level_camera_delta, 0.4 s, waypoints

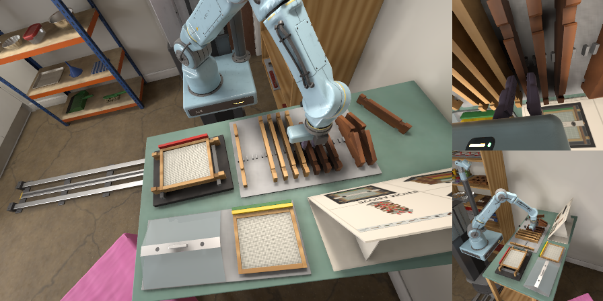R 157 597 342, 0 100 0, 99 0 12, 19. Base. Camera 650, -16 86 49, 98 19 0

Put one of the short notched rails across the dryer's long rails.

R498507500499500499481 B500500500
